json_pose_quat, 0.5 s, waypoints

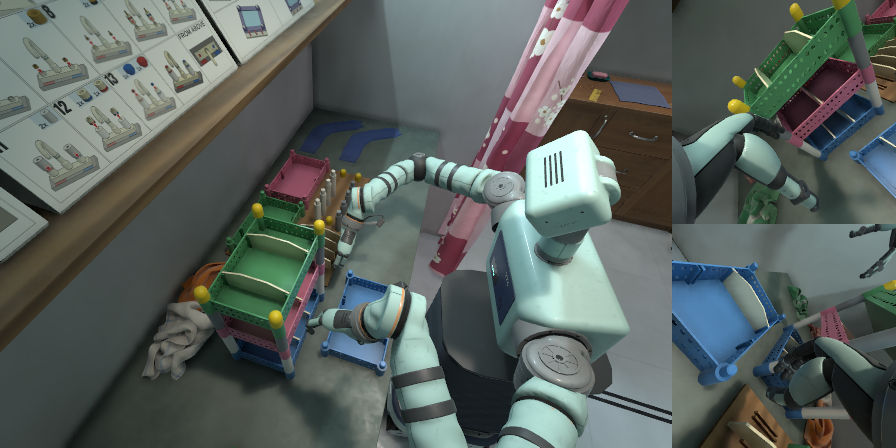R 509 -87 122, 25 4 -97, 13 99 7, 18, tips 13 24 104, 20 55 106, 6 55 105. L 469 211 304, 0 -1 -100, -100 8 0, 81, tips 13 10 103, 20 -89 104, 6 -90 105. Base. Camera 444 461 935, 9 -64 -76, -98 -18 3
{"right": {"position": [0.509, -0.087, 0.122], "rotation": [0.127, 0.069, 0.989, 0.028], "gripper": 0.018, "thumb": [0.013, 0.024, 0.104], "index": [0.020, 0.055, 0.106], "middle": [0.006, 0.055, 0.105]}, "left": {"position": [0.469, 0.211, 0.304], "rotation": [0.002, 0.677, -0.736, 0.002], "gripper": 0.081, "thumb": [0.013, 0.010, 0.103], "index": [0.020, -0.089, 0.104], "middle": [0.006, -0.090, 0.105]}, "base": [0.000, 0.000, 0.000]}

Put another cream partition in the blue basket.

{"right": {"position": [0.615, -0.135, 0.102], "rotation": [0.131, 0.073, 0.988, 0.028], "gripper": 0.019, "index": [0.020, 0.055, 0.105]}, "left": {"position": [0.469, 0.212, 0.304]}}
